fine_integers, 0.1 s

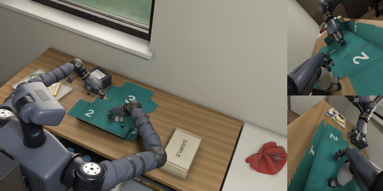R 566 -5 796, 1 0 -100, 21 98 1, 72, tips 14 2 124, 24 90 125, 6 88 124, -10 40 66, -21 39 60. L 638 188 815, 3 -14 -99, -14 98 -14, 21, tips 16 -22 107, 16 -72 108, 6 -44 73, -10 -40 65, -21 -39 59. Base. Camera -409 -649 2160, 64 33 -70, 52 -85 8
56591,-459,79638,3273,31117,63,7176,1433,233,12388,2370,9022,12505,619,8796,12446,-997,4048,6632,-2147,3907,5986,63830,18786,81507,-2169,31093,-2181,2142,1564,-2161,10745,1648,-7237,10819,607,-4370,7252,-973,-4017,6456,-2134,-3925,5857,0,0,0

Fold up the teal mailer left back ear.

56460,-801,77652,3247,31230,-262,7745,1498,177,12407,2361,9193,12514,618,9645,12546,-999,4049,6637,-2129,3974,5945,64127,18816,81385,-2176,31128,-2182,1780,1614,-2211,10570,1624,-7210,10712,606,-4372,7258,-972,-4017,6457,-2113,-3923,5863,5,0,4
